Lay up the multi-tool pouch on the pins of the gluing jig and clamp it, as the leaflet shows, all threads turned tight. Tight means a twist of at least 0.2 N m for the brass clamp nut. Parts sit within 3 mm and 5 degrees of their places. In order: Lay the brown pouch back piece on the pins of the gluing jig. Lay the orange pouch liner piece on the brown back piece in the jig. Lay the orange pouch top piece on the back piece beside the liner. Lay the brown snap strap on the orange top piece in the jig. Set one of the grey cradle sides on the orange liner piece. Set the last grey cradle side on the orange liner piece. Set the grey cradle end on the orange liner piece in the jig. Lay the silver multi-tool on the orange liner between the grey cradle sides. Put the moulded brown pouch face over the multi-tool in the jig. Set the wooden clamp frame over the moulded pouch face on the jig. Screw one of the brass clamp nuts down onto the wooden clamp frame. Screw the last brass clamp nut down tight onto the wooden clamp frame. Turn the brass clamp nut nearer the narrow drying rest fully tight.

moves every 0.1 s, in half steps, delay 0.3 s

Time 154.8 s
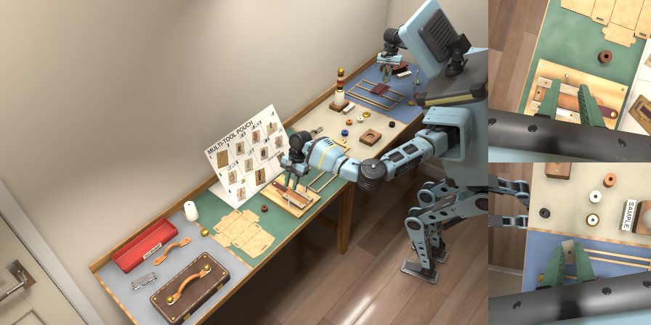C543 R647806702487595470409501541016e723780742 L514827550475593471425501566027e586781517

B499525493
B499527493
B499528493
B499529492
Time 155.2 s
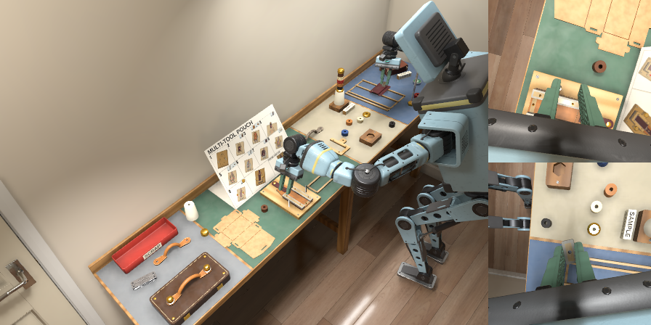C543 R644806695487594470409501542016e720780733 L508827546475593472426501568027e578781511

B498530491
B498532491
B499533491
B499534491
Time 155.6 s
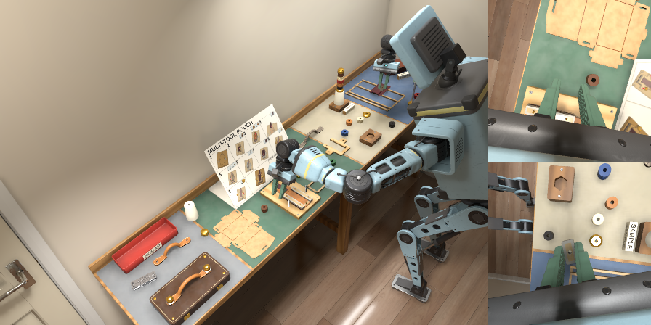C543 R639806686486595470410501545016e716780722 L500827540474593472428501569027e569781503

B499535490
B499535490
B499536490
B499537490
